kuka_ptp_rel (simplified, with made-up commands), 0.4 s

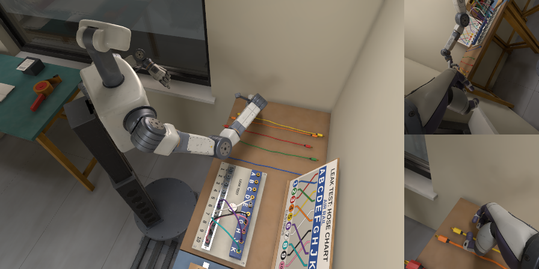R joints 44 8 -34 56 58 -62 -20, 641 -21 53, -21 23 -95, 74 67 0, 14, tips 18 27 107, 17 67 108, 6 43 74, -10 40 66, -22 39 59. L joints -32 36 31 119 96 -77 -90, 326 336 117, 34 -19 -92, -18 95 -26, 11, tips 15 -29 124, 15 -65 125, 7 -44 74, -10 -40 66, -21 -39 59. Torso joints 848. Base. Camera 16 -809 1203, 23 54 -81, 87 -49 -8

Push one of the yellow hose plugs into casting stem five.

R: PTP_REL {A1 -2.66, A2 -1.68, A3 -0.91, A4 -1.41, A5 -1.27, A6 3.66, A7 -0.86}
R: GRIP(12.9)
R: SET_thumb({thumb_x 0.2, thumb_y 1.7, thumb_z 0.6})
L: PTP_REL {A1 -0.03, A2 -0.02, A3 0.05, A4 -0.02, A5 0.03, A6 -0.02, A7 -0.05}
L: GRIP(10.2)
